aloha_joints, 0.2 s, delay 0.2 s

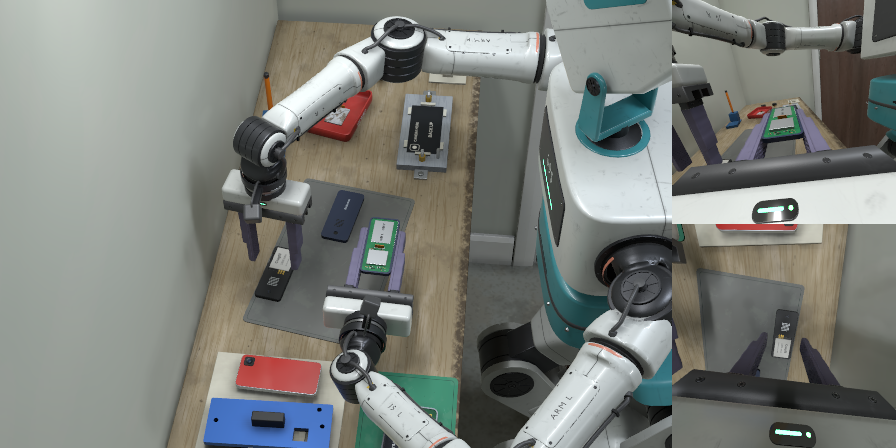R joints 95 7 -91 57 -86 93 -23, 564 -43 54, -1 0 -100, 96 -29 -1, 61. L joints 68 49 -90 102 -5 46 -108, 390 -21 113, -18 -98 0, -98 18 0, 47. Torso joints 205. Base. Camera 414 1107 1428, 3 -66 -75, -100 0 -4
[1.187, 0.852, -1.572, 1.780, -0.091, 0.807, -1.889, 0.37, 1.659, 0.127, -1.581, 1.003, -1.494, 1.624, -0.395, 0.48, 0.205, 0.000, 0.000, 0.000]

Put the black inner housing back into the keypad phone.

[1.187, 0.851, -1.572, 1.780, -0.091, 0.807, -1.889, 0.29, 1.628, 0.135, -1.594, 1.019, -1.512, 1.590, -0.388, 0.48, 0.205, 0.000, 0.000, 0.000]
